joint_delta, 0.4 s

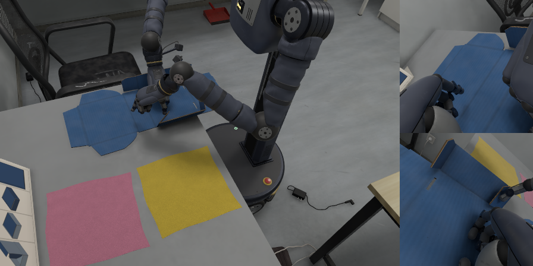R joints 50 39 -83 105 71 -46 -27, 400 -34 797, 0 1 -100, 6 100 1, 18, tips 16 24 105, 17 69 106, 7 44 73, -10 40 65, -21 39 59. L joints 14 15 -32 116 11 -79 16, 480 61 854, 5 -2 -100, -92 39 -5, 66, tips 16 7 123, 15 -104 124, 6 -44 74, -10 -40 66, -22 -39 60. Torso joints 723. Base. Camera 621 798 1633, -27 -58 -77, -93 36 6

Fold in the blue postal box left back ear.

R497499498494501503495502t500498502i499502502m500500499r500500500l500500500 L547505513522569430467503t499503500i500498500m500500500r500500500l501500499 B500500500
